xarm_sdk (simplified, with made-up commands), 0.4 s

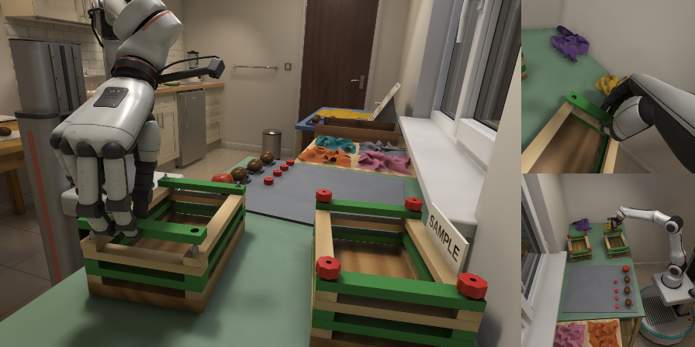R 435 -542 134, 1 0 -100, 1 -100 0, 20, tips 21 46 176, 34 87 178, 9 87 177, -14 60 80, -31 60 73. Base. Camera 689 -908 347, -18 93 -32, 98 20 4
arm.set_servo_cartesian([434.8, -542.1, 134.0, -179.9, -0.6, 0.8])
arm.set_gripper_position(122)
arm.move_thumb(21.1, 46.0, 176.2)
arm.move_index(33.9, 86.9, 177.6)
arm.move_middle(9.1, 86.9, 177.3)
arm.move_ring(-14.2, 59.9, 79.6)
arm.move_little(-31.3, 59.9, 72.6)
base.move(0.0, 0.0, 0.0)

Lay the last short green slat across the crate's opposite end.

arm.set_servo_cartesian([434.5, -541.7, 117.0, -179.9, -0.7, 0.7])
arm.set_gripper_position(29)
arm.move_thumb(25.0, 82.3, 162.0)
arm.move_index(31.1, 69.3, 171.5)
arm.move_middle(8.1, 70.3, 169.9)
arm.move_ring(-14.4, 60.2, 79.2)
arm.move_little(-30.7, 59.9, 72.6)
base.move(0.0, -0.2, 0.0)
